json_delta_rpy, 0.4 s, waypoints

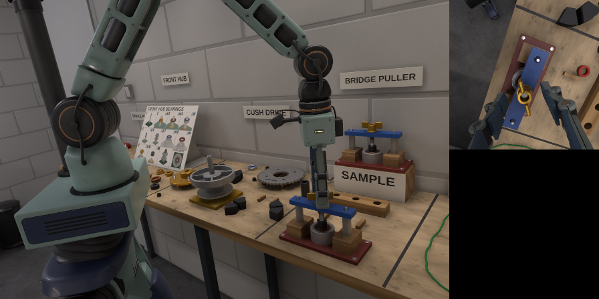R 498 -77 128, 0 1 -100, 26 97 1, 56. Base. Camera 255 -687 436, 8 96 -27, 98 -12 -14

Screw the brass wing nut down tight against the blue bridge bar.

{"arm": {"position": {"x": -0.8, "y": -1.0, "z": 0.3}, "grip": 0.12}, "base": {"forward": -0.2, "left": 0.2, "turn_left": 0.0}}
